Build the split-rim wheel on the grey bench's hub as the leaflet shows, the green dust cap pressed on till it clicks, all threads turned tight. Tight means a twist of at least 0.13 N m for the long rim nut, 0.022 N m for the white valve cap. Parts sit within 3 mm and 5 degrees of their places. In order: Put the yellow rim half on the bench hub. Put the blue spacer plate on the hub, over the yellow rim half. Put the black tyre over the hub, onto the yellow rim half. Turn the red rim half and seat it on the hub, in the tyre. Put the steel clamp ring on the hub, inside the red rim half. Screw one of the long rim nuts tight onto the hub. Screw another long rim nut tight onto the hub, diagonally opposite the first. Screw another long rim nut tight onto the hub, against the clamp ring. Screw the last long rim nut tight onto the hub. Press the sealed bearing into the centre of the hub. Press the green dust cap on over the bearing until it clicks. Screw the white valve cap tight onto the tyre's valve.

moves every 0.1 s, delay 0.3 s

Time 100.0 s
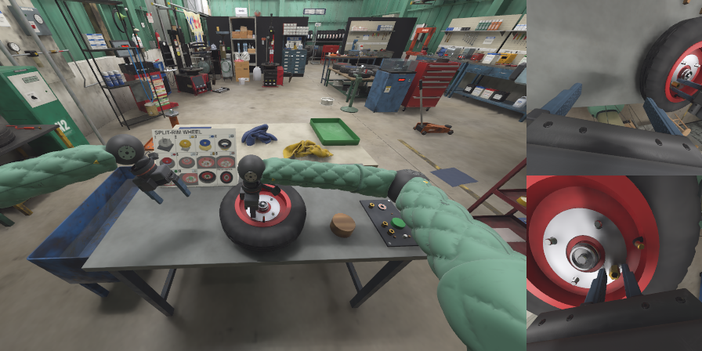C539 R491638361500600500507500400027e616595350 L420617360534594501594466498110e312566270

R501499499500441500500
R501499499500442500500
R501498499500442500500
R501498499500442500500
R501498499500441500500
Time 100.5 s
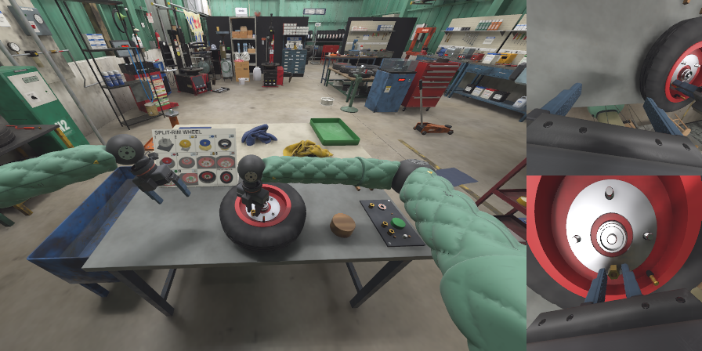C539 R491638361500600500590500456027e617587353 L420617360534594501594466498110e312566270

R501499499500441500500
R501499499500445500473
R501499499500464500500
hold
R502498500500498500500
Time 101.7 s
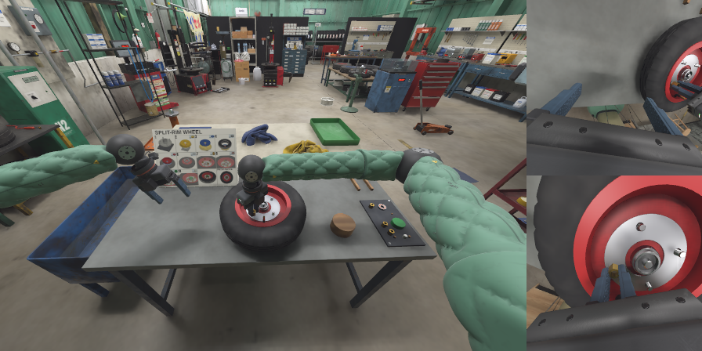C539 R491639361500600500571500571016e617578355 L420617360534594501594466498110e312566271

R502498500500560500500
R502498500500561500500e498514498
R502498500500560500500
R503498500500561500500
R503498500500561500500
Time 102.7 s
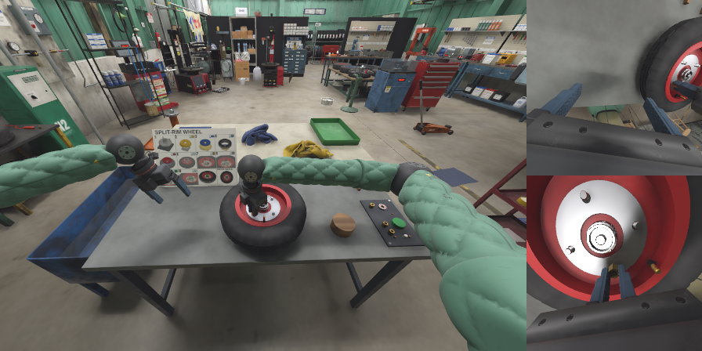C539 R491638361500600500557500418016e617590352 L421617360534594501594466498110e313566271

R504498499500561500500
R504498499500560500500
R503498499500560500500e495516496
R503498499499561500500
R503498498499560500500
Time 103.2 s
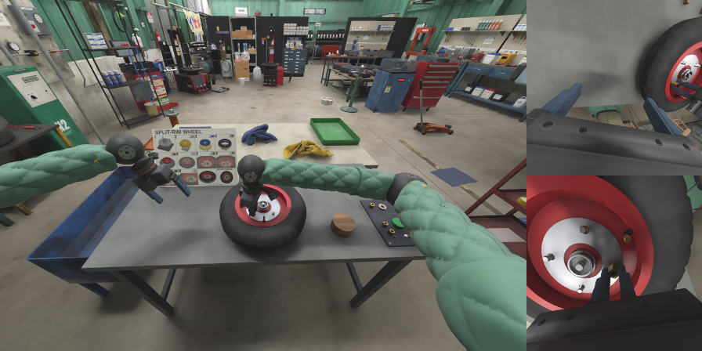C539 R491638361500600500458500409016e616599349 L421617360534594501594466498110e313566270

R503497498499560500500
R503497498499561500500
R503497498499561500500
R502497498499562500500
R502497498499562500500
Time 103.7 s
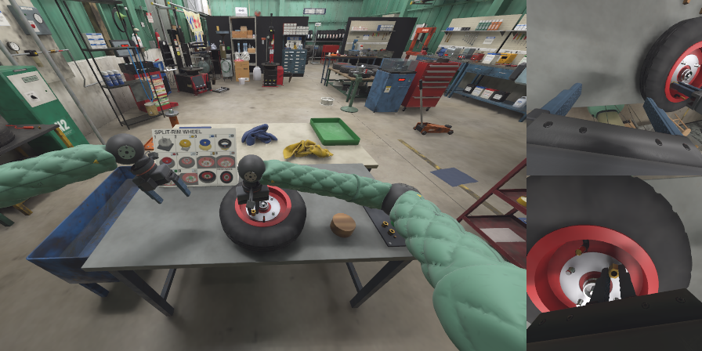C539 R491638361500600500401500489016e614608346 L421617360534594501594466498110e312566270

R502497498499562500500
R502497498499559500511
R502497499500539500500
hold
R501498499499504500500
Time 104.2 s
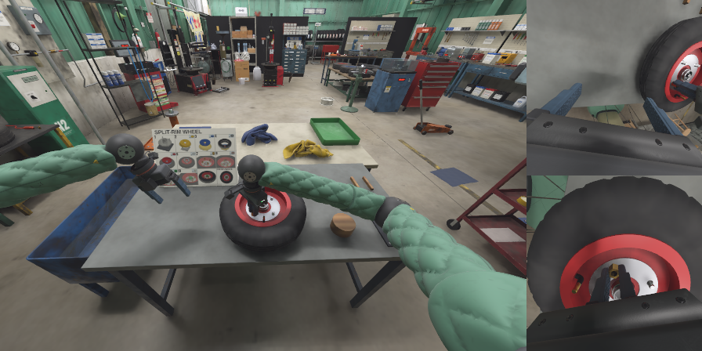C539 R491638361500600500443500582016e610619342 L420617360534594501594466498110e312566270

R501499499499497500500
R501499499500476500500
R501499499500454500500
R501499499500442500500
R501498499500440500500
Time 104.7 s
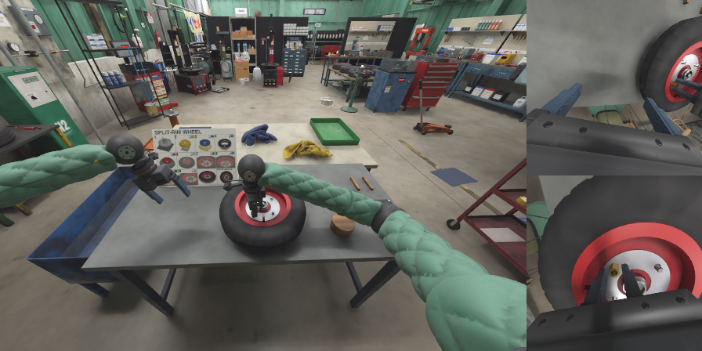C539 R491638361500600500472500596027e608624340 L420617360534594501594466498110e312566271

R501498499500440500500
R501498499500441501500
R501498500500440501500
R501499499500441500500
R500498499500442500500
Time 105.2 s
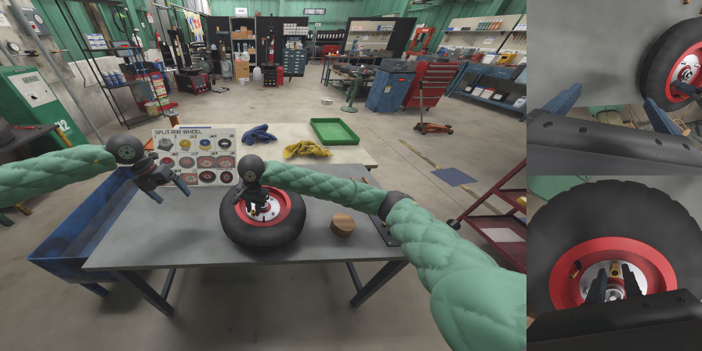C539 R491638361500600500406500534027e612612345 L420617360534594501594466498110e312566271

R501498499500442500500
R501498499500441500500
R501499499500442500500
R501499499500441501500
R501499499500442500500
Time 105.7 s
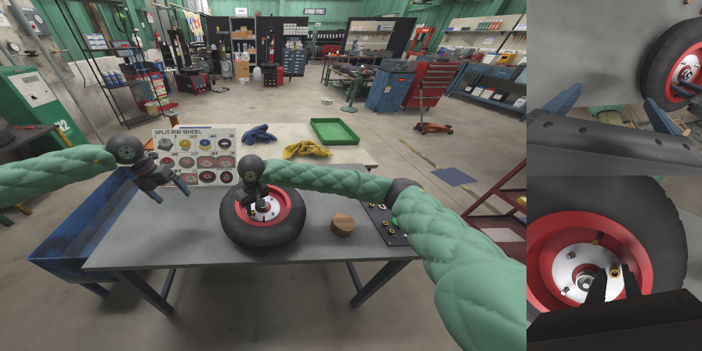C539 R491638361500600500424500435027e615601349 L420617360534594501594466498110e312566271

R501498499500440500500
R501498499500441500500
R501498500500442500500
R501498499500442500500
R500498499499440500500
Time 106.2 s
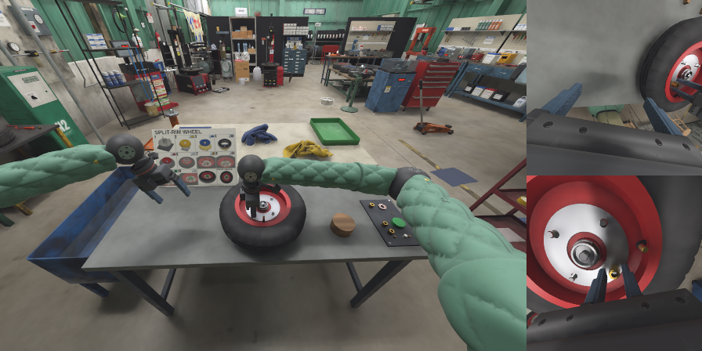C539 R491638361500600500517500401027e616592351 L420617360534594501594466498110e312566271

R501499499499440500500
R501499499500441500500
R501499499500441501500
R501498499500441500500
R501498499500441500500
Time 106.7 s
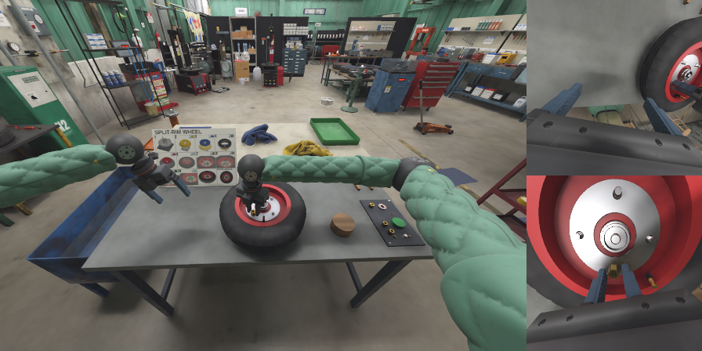C539 R491638361500600500593500464027e617585353 L420617360534594501594466498110e312566271

R501498499500445500473
R501499499500464500500
hold
hold
hold
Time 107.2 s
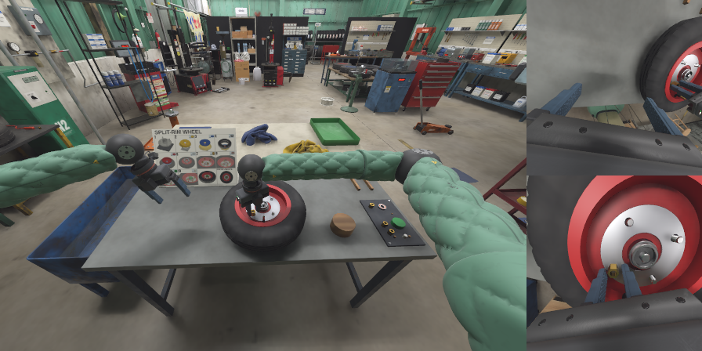C539 R491638361500600500579500561027e617578355 L420617360534594501594466498110e312566270

hold
hold
R502499500500524500500
R502499500500547500500
R502499500500560500500
R502499500500560500500
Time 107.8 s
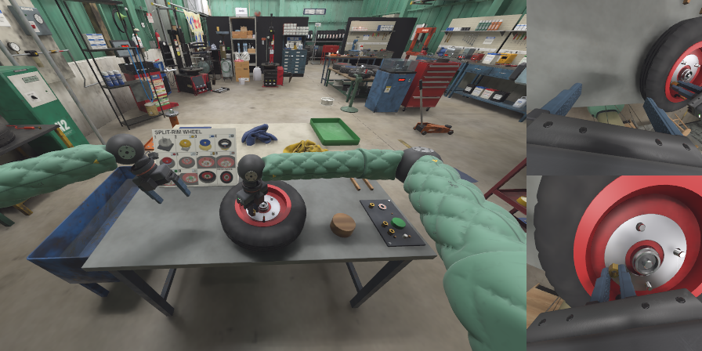C539 R491638361500600500572500570016e617577355 L420617360534594501594466498110e312566271

R502499500500560500500e498512498
R502499500500561500500
R503499500500560500500
R503499500500559500500
R503499500500560499500
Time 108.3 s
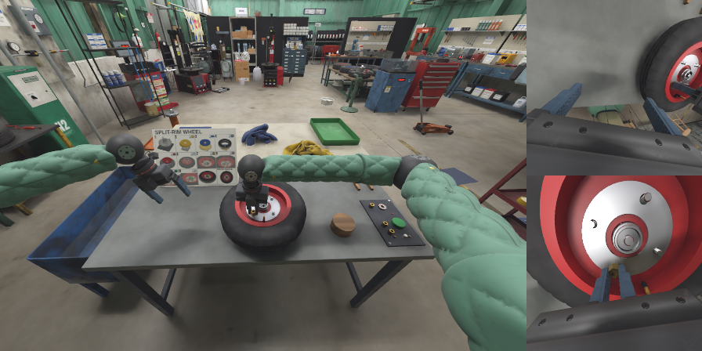C539 R491638361500600500597500476016e617583353 L420617360534594501594466498110e312566271

R503499500500559499500
R503498500500561499500
R503498500500560499500
R503498499500560500500
R503498499500560500500
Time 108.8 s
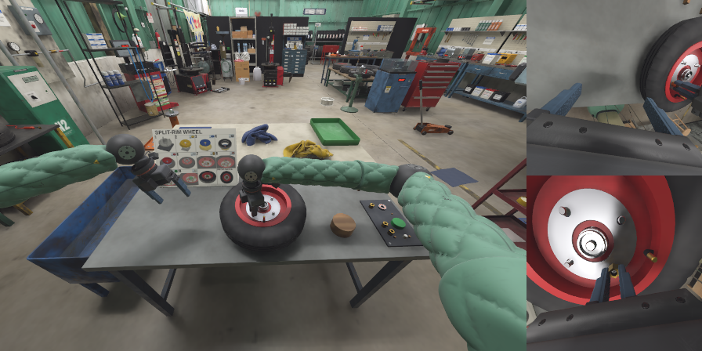C539 R491638361500600500529500404016e617591352 L421617360534594501594466498110e313566271

R503498499500560499500
R503498499500560499500
R503498499500560499500
R503498499500560500500
R503498499499561500500
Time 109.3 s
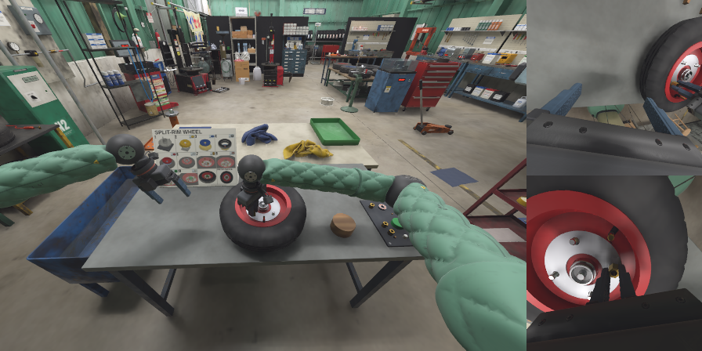C539 R491638361500600500432500426016e616600349 L421617360534594501594466498110e312566270

R503498498499561500500
R503498498499561500500
R502498498500560499500
R502498498500562500500
R502498499499563500500
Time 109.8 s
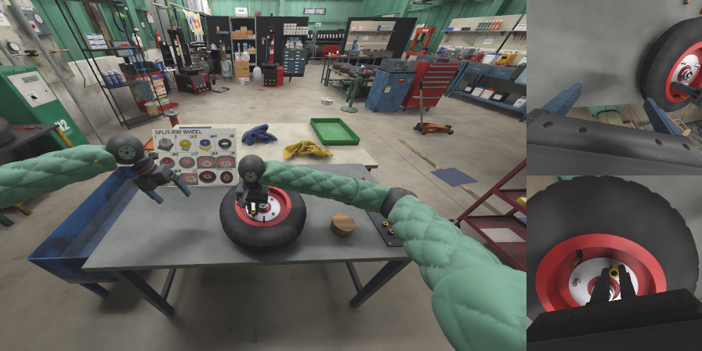C539 R491639361499600500402499521016e614610345 L420617360534594501594466498110e312566270

R502498499499559500511
R502498499500539500500
R502498499500517500500
hold
R501499499499496500500
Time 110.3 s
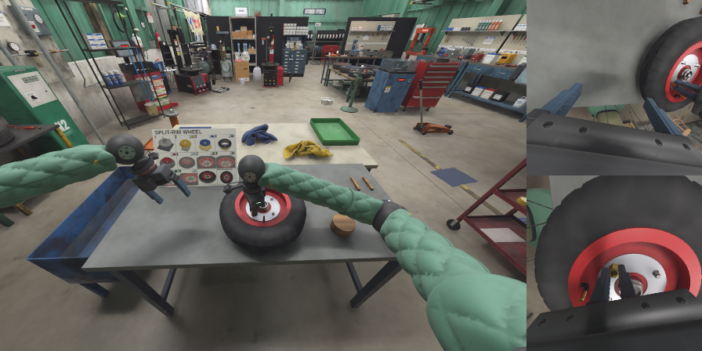C539 R491639361500600500468500595016e609622341 L420617360534594501594466498110e312566271

R500499499500476500500
R501499499500453500500
R501498499500441500500
R501498499500439500500
R501498499500440500500
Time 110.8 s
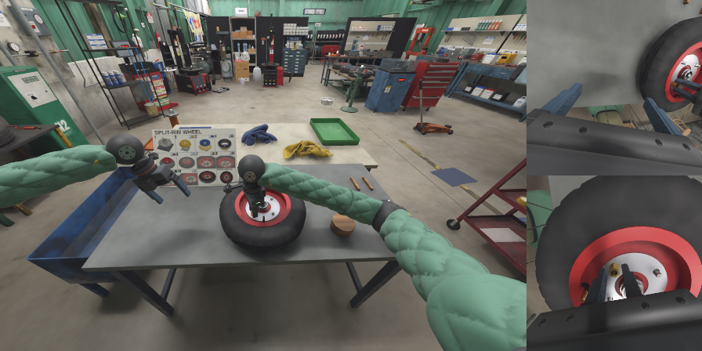C539 R491639361500600500454500589027e609623340 L420617360534594501594466498110e312566271

R501498499500441500500
R501498499500442500500
R501499499500441501500
R501499499500442501500
R501498499500441500500
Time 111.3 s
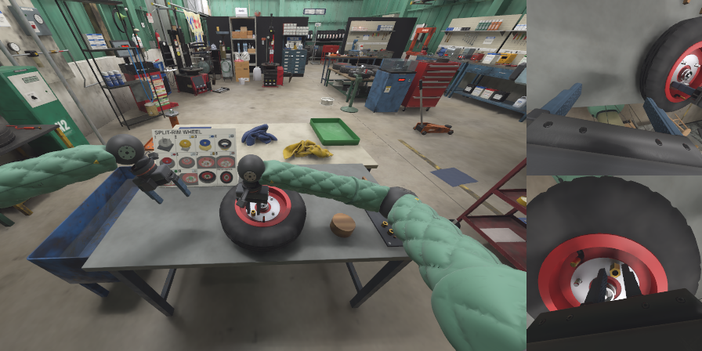C539 R491638361501600500400501502027e613610346 L420617360534594501594466498110e312566271

R501498499500441500500
R501498500500441500500
R501499499500442500500
R501499499500441500500
R501498499500441501500
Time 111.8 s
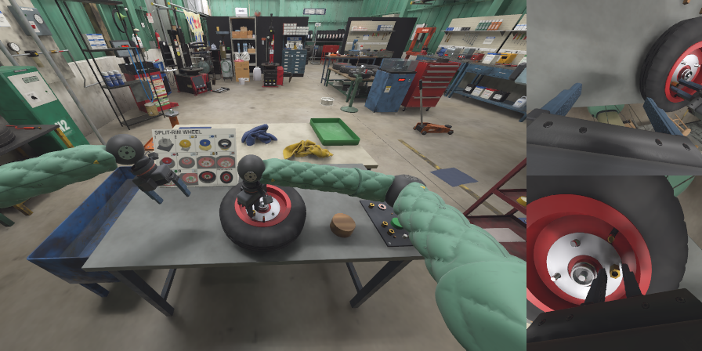C539 R491638361500600500447500415027e615599349 L420617360534594501594466498110e312566271

R501498499499440500500
R500498499500442500500
R500499499500442500500
R501499499500441500500
R501498499500441500500
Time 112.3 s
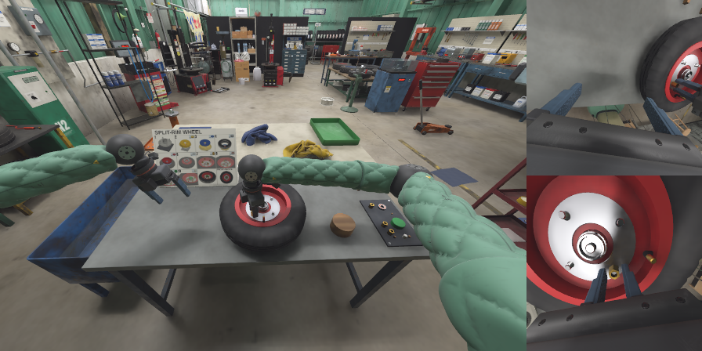C539 R491638361500600500546500411027e617591352 L420617360534594501594466498110e312566271

R501498499500441500500
R501498499500441500500
R501499499500441500500
R501499499500441500500
R501499499500445500473
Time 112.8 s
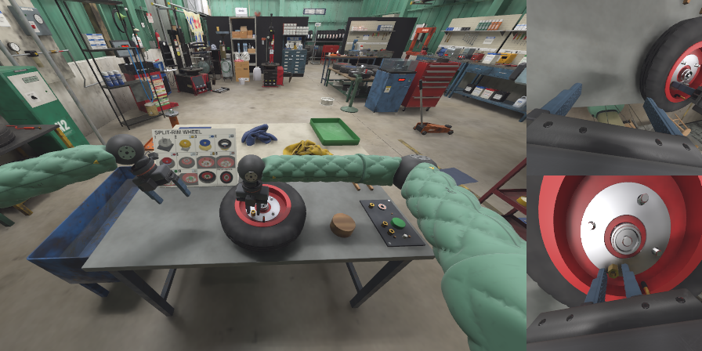C539 R491638361500600500600500495027e617583353 L420617360534594501594466498110e312566270

R501498499500464500500
hold
hold
hold
R502499500500500500500
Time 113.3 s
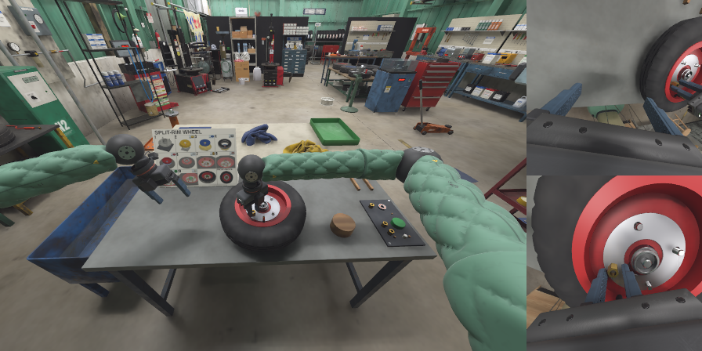C539 R491638361500600500571500570027e617577355 L420617360534594501594466498110e312566270

hold
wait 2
R502499500500524500500
R502499500500548500500
R502499500500561500500e496511499
R502499500500561500500
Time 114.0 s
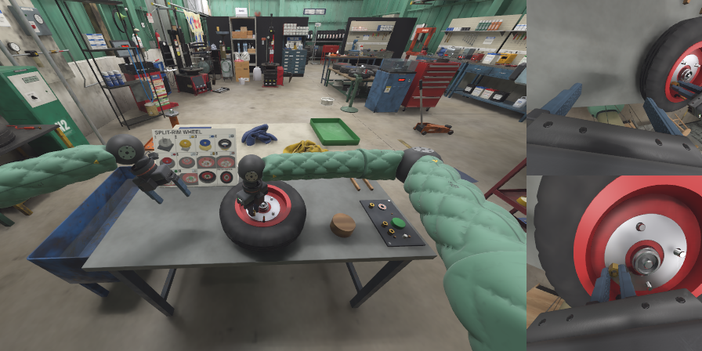C539 R491638361500600500572500570016e617577355 L420617360534594501594466498110e312566271

R502499500500561499500
R502499500500561499500
R503499500500561500500
R503499500500560500500
R503499500500562499500
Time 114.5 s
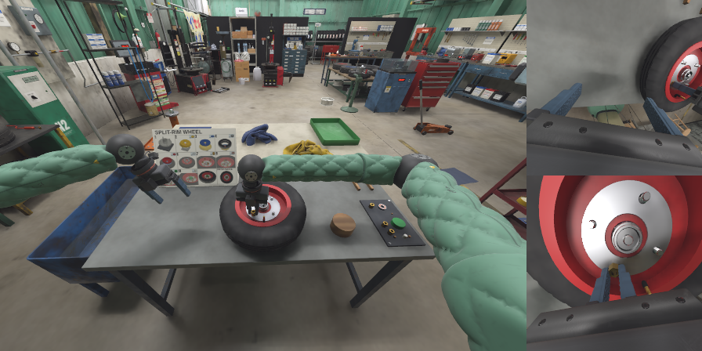C539 R491638361500600500597500474016e617583354 L420617360534594501594466498110e312566271

R503499500500562499500
R503499500500560499500
R503499500500560499500
R503499499500561499500
R503498499500562499500
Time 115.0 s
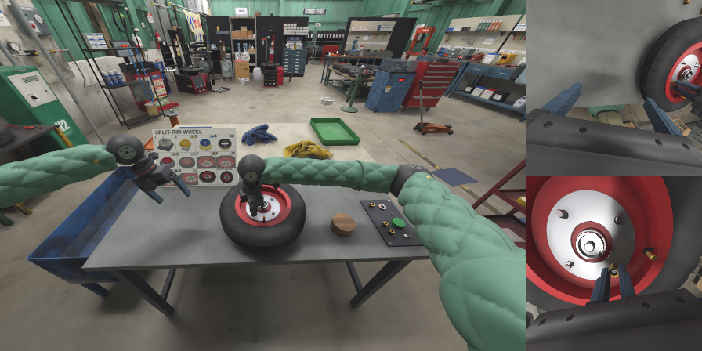C539 R491638361499600500525500403016e617591352 L421617360534594501594466498110e313566271

R503498499500561500500
R503498499500560500500
R503498499499560500500
R503498499499562500500
R503498498499562500500
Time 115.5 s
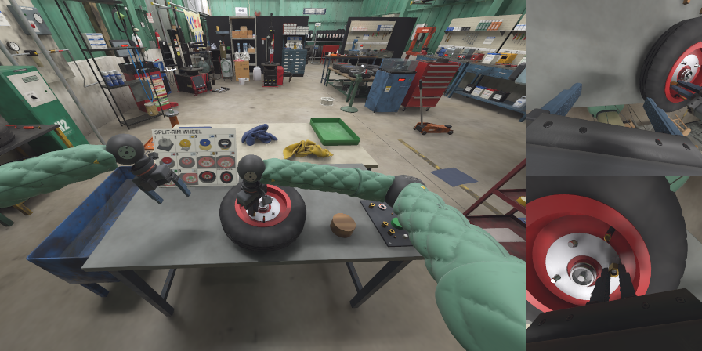C539 R491638361499600500428500430016e616600349 L420617360534594501594466498110e313566270

R503498498500558499500
R503498498500539499500
hold
hold
R503498500500502500500
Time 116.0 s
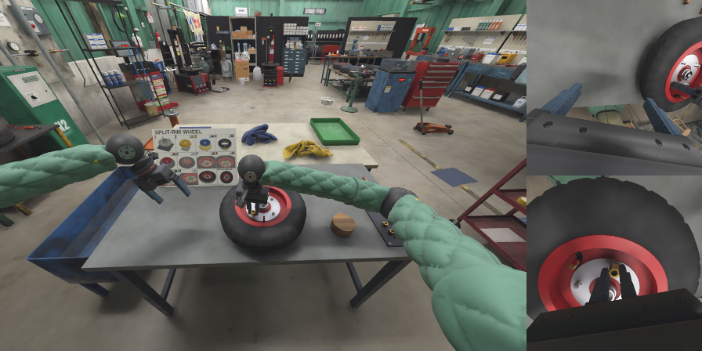C539 R491638361500600500403500524018e613610345 L420617360534594501594466498110e312566270

R503498500500502500510
R503498500500502500509
hold
hold
R500498499
R500492499e500486507
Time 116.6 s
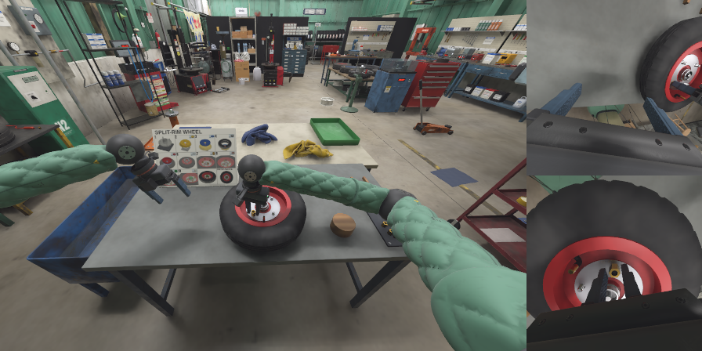C539 R491638361500600500404500530028e613611345 L420617360534594501594466498110e312566271

R503484500501499500500e505469512
R509475501502496500500e513453514
R516470503503492501500e519454509
R529471506506486501500e530464498
R539477508508480501503
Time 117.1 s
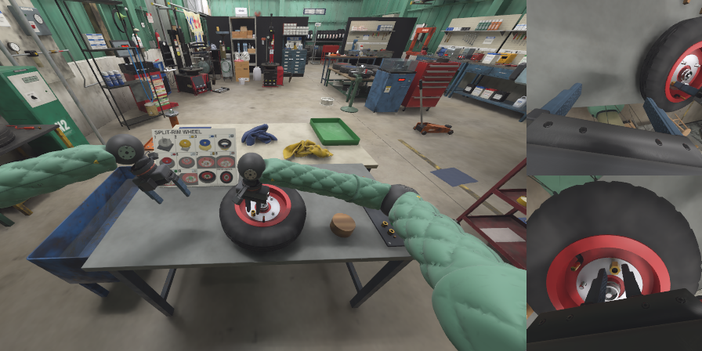C539 R491636361500600500405500530027e614606347 L420617360534594501594466498110e312566270

R549485510510475500500
R555492512511472499500
R557497512511472497500
R557498512510471495500
R558499512510471493500e549481461
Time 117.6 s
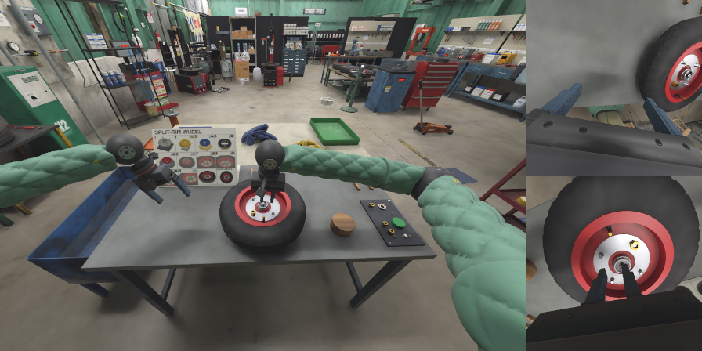C539 R507624365497599512400497502027e632588344 L420617360534594501594466498110e312566271

R558501512509471491500e546481460
R557502512507472490500e542482460
R558503511505472490500
R558504510503472489500
R558505510502472488500
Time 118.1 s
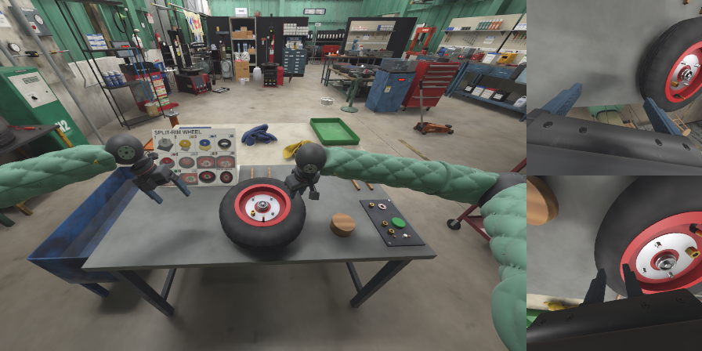C539 R535624371496596527412510453030e659578324 L420617360534594501594466498110e312566270

R558506510501472487500
R558507510499472487500e522487466
R557508510497472489500e519487468
R556509509496472490500e517490469
R556511508493472492500e514494472
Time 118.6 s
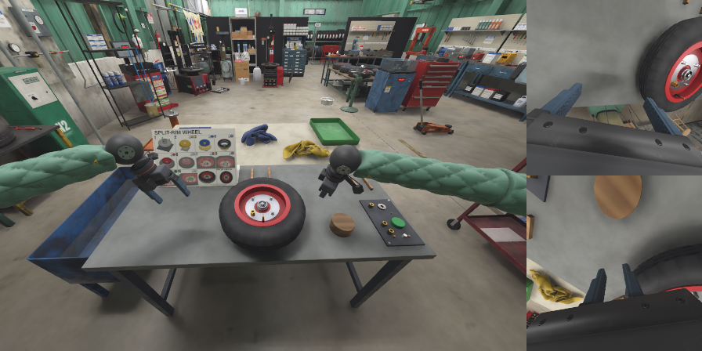C539 R564627377501595532449528419030e676571302 L420617361534594501594466498110e311566271

R555512507491472493500e510495478
R555514507489472493500e507494485
R553515506489473494500
R549515506490474496500
R545516505491476498500
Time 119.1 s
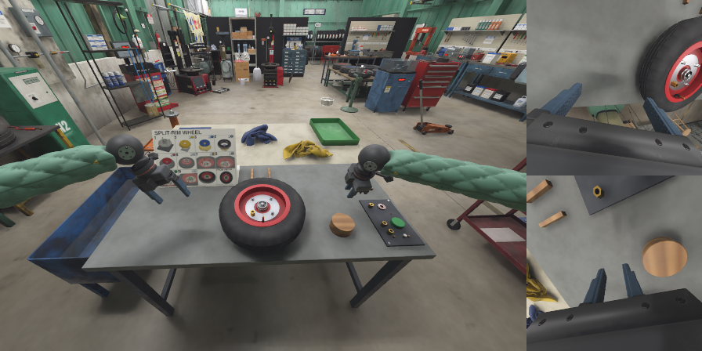C539 R593633382502597523499523403030e685566285 L420617361534594501594466498110e311567271

R540516505492478499500
R535516504492481500500
R527513502494486501500
R520510502496490501500
R510504501498494500500
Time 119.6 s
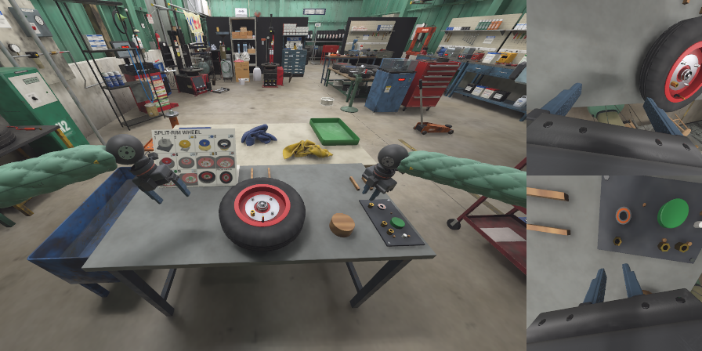C539 R618641386501600507542506409030e688564279 L419617361534594501594466498110e311566271

hold
hold
hold
hold
hold
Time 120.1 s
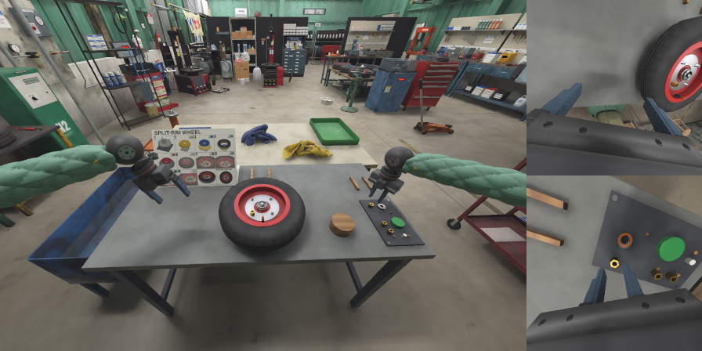C539 R626646387499600500556500417030e687565279 L419617361534594501594466498110e311566271

R499498499
R498497499
hold
R499498499
hold
R500500499
R500503499
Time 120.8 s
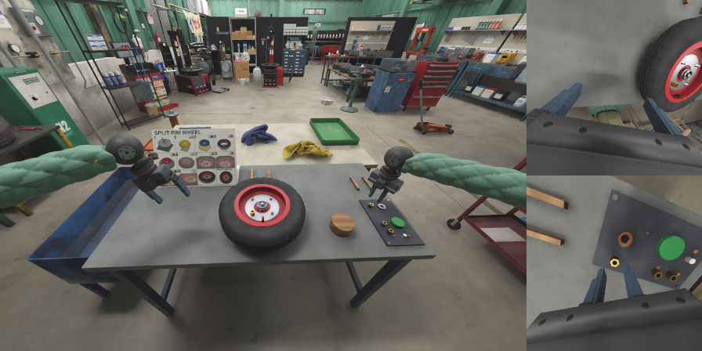C539 R626646387500600500556500417030e688565279 L419617361534594501594466498110e311566271

R500508498
R500513498
R500516498500499500500
R499517499
R499514499
